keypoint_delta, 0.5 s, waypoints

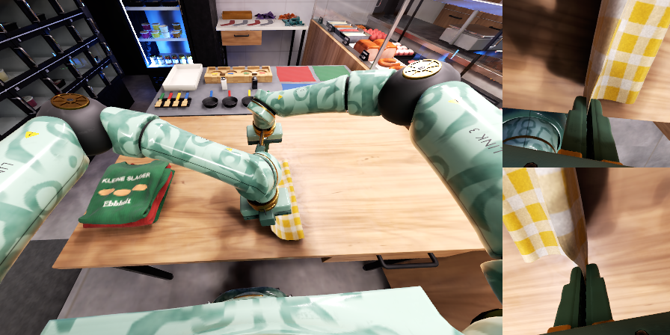R 48 453 441, 6 98 19, -100 7 -4, 3. L 53 453 172, 21 98 -3, 98 -20 6, 3. Base. Head -4 52. Camera 1353, 0 78 62, 100 0 0

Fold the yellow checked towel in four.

R460530500504500500496500500 L460530500496501500504499500 B500501500
